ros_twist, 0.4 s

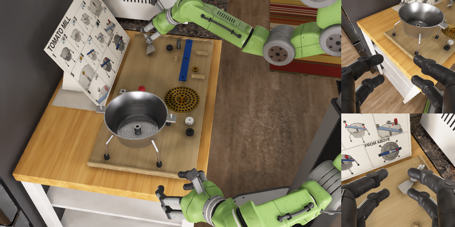R 490 -535 160, 46 -55 -70, -70 -71 10, 28, tips 18 -22 146, 18 22 147, -18 22 147, -18 -22 147. L 535 167 222, 38 -72 -58, -88 -47 0, 44, tips 18 30 146, 18 -30 146, -18 -30 146, -18 30 146. Base. Camera 629 595 1003, -12 -64 -76, -98 19 0

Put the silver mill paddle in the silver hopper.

right_twist: {linear: {x: -0.032, y: -0.141, z: -0.022}, angular: {x: -0.08, y: -0.37, z: -0.19}}
right_gripper: {position: 0.029}
right_thumb: {thumb_x: 0.000, thumb_y: 0.000, thumb_z: 0.000}
right_index: {index_x: 0.000, index_y: 0.000, index_z: 0.000}
right_middle: {middle_x: 0.000, middle_y: 0.000, middle_z: 0.000}
right_ring: {ring_x: 0.000, ring_y: 0.000, ring_z: 0.000}
left_twist: {linear: {x: 0.000, y: -0.001, z: 0.000}, angular: {x: 0.00, y: 0.00, z: 0.00}}
left_gripper: {position: 0.045}
left_thumb: {thumb_x: 0.000, thumb_y: 0.000, thumb_z: 0.000}
left_index: {index_x: 0.000, index_y: 0.000, index_z: 0.000}
left_middle: {middle_x: 0.000, middle_y: 0.000, middle_z: 0.000}
left_ring: {ring_x: 0.000, ring_y: 0.000, ring_z: 0.000}
cmd_vel: {linear: {x: 0.000, y: 0.000}, angular: {z: 0.000}}
